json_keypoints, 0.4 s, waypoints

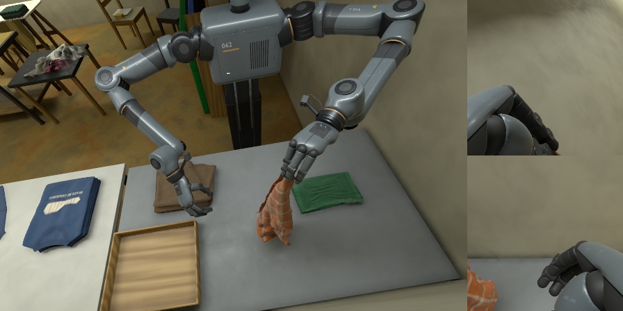R 556 -239 278, 7 65 -76, 97 -22 -10, 44, tips 17 17 124, 26 77 125, 6 78 124, -15 77 121. L 640 2 548, 40 -47 -79, -50 61 -62, 0, tips 14 -42 124, 24 -50 125, 6 -53 125, -13 -48 121. Base. Camera 873 -119 999, -57 0 -82, 16 98 -10
{"right": {"points": [547.6, -316.9, 369.1, 524.8, -232.4, 281.0, 587.1, -246.4, 274.7], "thumb": [16.9, 16.6, 123.9], "index": [26.3, 77.0, 125.1], "middle": [5.6, 77.5, 124.4], "ring": [-15.3, 77.2, 120.7]}, "left": {"points": [592.7, 58.5, 642.3, 635.3, 8.1, 541.6, 645.3, -4.0, 553.9], "thumb": [13.9, -42.5, 123.5], "index": [23.7, -50.2, 124.9], "middle": [5.6, -53.1, 125.4], "ring": [-12.6, -47.5, 121.4]}, "base": [0.0, 0.0, 0.000]}

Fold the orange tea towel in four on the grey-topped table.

{"right": {"points": [549.1, -317.1, 351.4, 525.4, -221.7, 275.5, 588.7, -232.3, 269.7], "thumb": [17.0, 16.3, 123.9], "index": [26.8, 77.0, 125.1], "middle": [5.6, 77.9, 125.1], "ring": [-14.9, 77.3, 120.7]}, "left": {"points": [602.4, 66.9, 644.1, 636.6, 11.3, 542.9, 644.7, -2.3, 555.1], "thumb": [22.2, -78.3, 104.2], "index": [21.9, -28.8, 114.3], "middle": [5.6, -40.3, 118.3], "ring": [-12.1, -47.5, 121.3]}}
